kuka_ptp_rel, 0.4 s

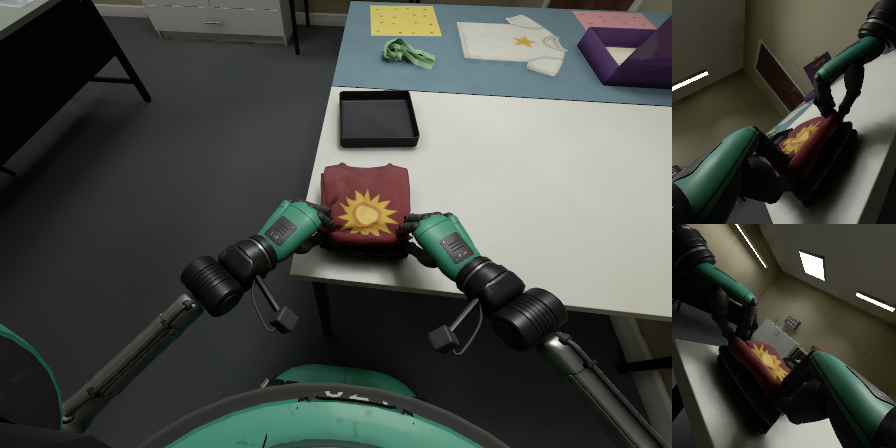R joints -20 38 -17 133 21 -21 2, 387 -80 846, 47 33 -81, 66 47 58, 2, tips 15 39 124, 16 57 126, 3 53 127, -13 47 122, -27 49 109. L joints -18 33 -20 133 16 -23 3, 390 62 847, 49 -34 -81, -67 46 -59, 2, tips 15 -36 124, 21 -54 127, 5 -53 127, -13 -47 122, -28 -49 109. Torso joints 257. Base. Head 6 51. Camera 121 8 1297, 53 7 -84, 11 -99 -1

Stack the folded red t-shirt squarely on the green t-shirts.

R: PTP_REL {A1 -0.18, A2 0.19, A3 0.44, A4 0.94, A5 -0.13, A6 -1.62, A7 0.21}
R: GRIP(30.0)
R: SET_thumb({thumb_x -4.0, thumb_y -45.4, thumb_z 13.9})
R: SET_index({index_x 1.5, index_y 32.4, index_z 6.7})
R: SET_middle({middle_x -0.4, middle_y 29.8, middle_z 4.9})
R: SET_ring({ring_x -0.2, ring_y 21.9, ring_z 0.1})
R: SET_little({little_x -0.7, little_y 19.2, little_z 0.6})
L: PTP_REL {A1 -0.06, A2 0.10, A3 0.26, A4 0.83, A5 -0.03, A6 -1.65, A7 0.20}
L: GRIP(29.4)
L: SET_thumb({thumb_x -4.0, thumb_y 42.6, thumb_z 12.9})
L: SET_index({index_x 2.1, index_y -39.1, index_z 9.0})
L: SET_middle({middle_x -1.3, middle_y -26.8, middle_z 4.1})
L: SET_ring({ring_x -0.1, ring_y -17.7, ring_z 0.2})
L: SET_little({little_x -0.6, little_y -21.3, little_z 0.1})
